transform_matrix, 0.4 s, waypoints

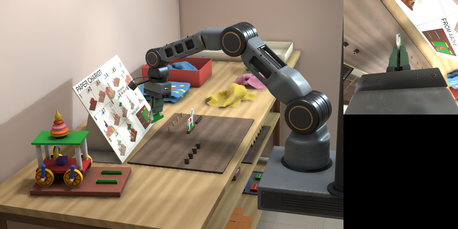R 611 -152 115, 7 9 -99, 85 -52 1, 4. Base. Camera -94 1675 815, 31 -88 -35, -95 -32 -5
matrix: 0.519 0.852 0.069 0.611 0.848 -0.523 0.087 -0.152 0.110 0.014 -0.994 0.115; gripper: 0.004
base: 0.000 0.000 0.000

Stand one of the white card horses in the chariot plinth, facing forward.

matrix: 0.765 0.630 0.131 0.635 0.630 -0.775 0.044 -0.006 0.130 0.049 -0.990 0.117; gripper: 0.005
